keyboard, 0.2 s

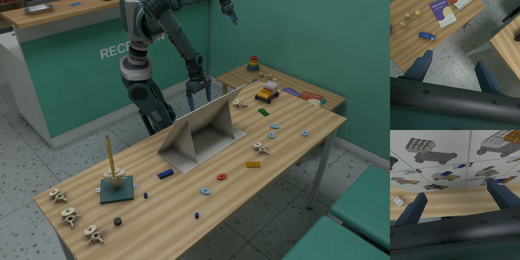R 27 815 1310, 15 98 -14, -65 0 -76, 110. L 261 702 2130, 52 85 -8, -14 -1 -99, 78. Base. Camera 1006, 0 59 80, 100 0 0

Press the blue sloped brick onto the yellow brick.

R> a37 s30 i1 q1 j1
